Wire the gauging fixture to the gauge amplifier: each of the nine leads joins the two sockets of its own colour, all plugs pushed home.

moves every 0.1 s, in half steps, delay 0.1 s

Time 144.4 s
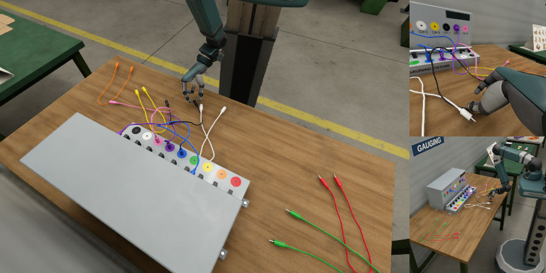C556 R493646394512582444402500480012t515528625i515566625m507543574e492523405

R534520535491504499500
R529524533491506499500
R519526521493504498500
R510528512496504499500
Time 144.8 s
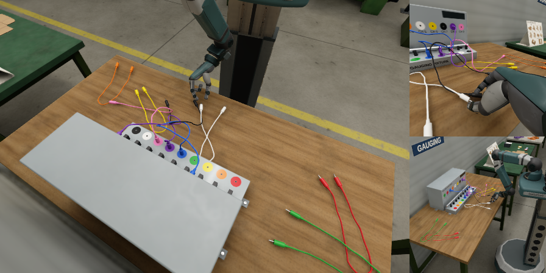C556 R500651401511579440401500483012t515528625i515566625m507543574e491535404

R504524505
R500520500
R496510489500498500500
R493504479
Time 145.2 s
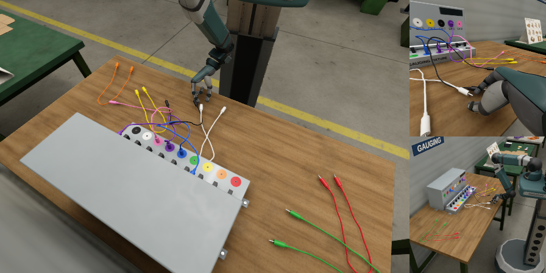C556 R501655401510578438401500484011t516528625i515566625m507543574e492542405

R489502472500496500500
R489502472
R492502473500496500500
R495502477t499505500i500496500
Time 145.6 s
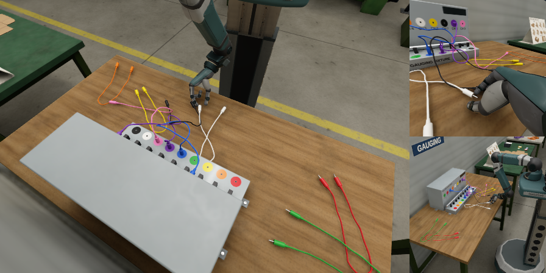C556 R499655396512578438402500482011t516528625i515566625m507543574e493540403

R498502486500498500500
R500502494503496501500t499505500i500496500
R503500497512490505500t499506499i501496500
R506500498523482505500i501495500
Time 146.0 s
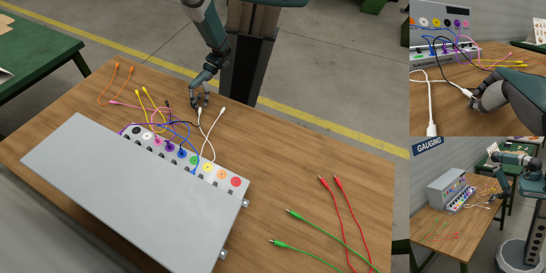C556 R499655394513579440402500479005t517532625i515562625m507543574e494538402

R506500498528478508500t499505500
R506500498528474508500i500495500
R508500498526474511500t499503500i499500500
R508502498526472511500t498501499i500497499
